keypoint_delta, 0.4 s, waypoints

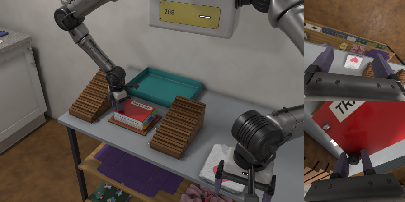R -168 860 1185, 0 100 -1, 58 0 -81, 32. L 205 556 434, 0 100 0, -92 0 40, 94. Base. Camera 943, 0 57 82, 100 0 0

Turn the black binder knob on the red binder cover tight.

R501500500478500462521500538 B500500500
